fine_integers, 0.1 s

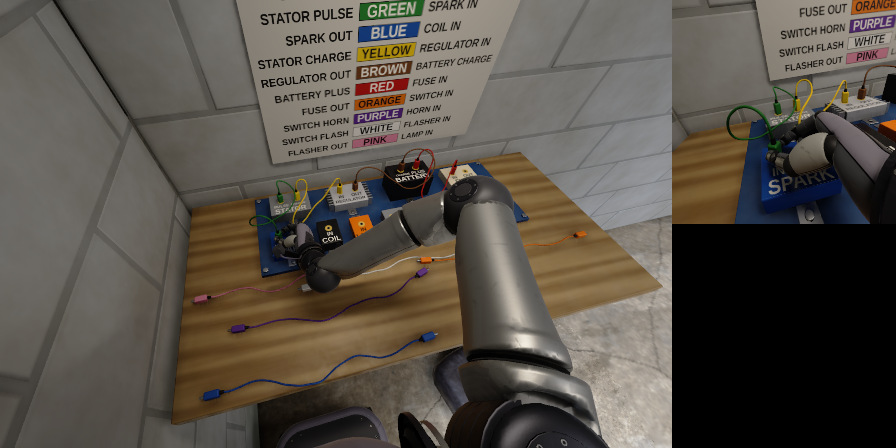R 552 15 57, 50 69 -53, 84 -54 8, 1, tips 16 30 104, 13 49 105, 6 38 53, -8 36 47. Base. Head -14 52. Camera 122 -19 617, 60 -15 -78, -25 -97 0
55186,1521,5736,-21199,-12107,-12383,146,1583,2961,10368,1341,4944,10531,552,3789,5312,-839,3612,4727,0,0,0,-2477,8991

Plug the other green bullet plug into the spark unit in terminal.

55097,1378,6136,-20816,-11960,-11451,0,1354,5369,9263,1846,2241,9137,546,3742,5388,-839,3649,4676,-20,0,0,-2475,8990
